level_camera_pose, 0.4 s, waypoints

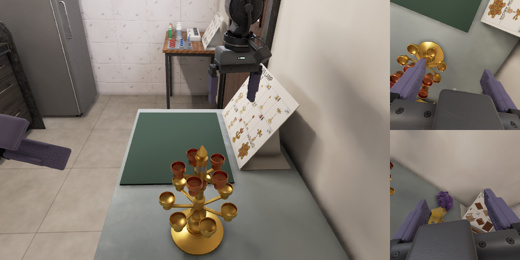R -167 167 212, 98 17 -10, 7 -79 -61, 94. L 102 265 559, 0 100 0, 97 0 23, 94. Base. Camera 597, 2 55 84, 100 -3 0
R458542303598517490507421439094 L526566390500600500597500523094 B500500500

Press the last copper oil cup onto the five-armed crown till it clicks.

done
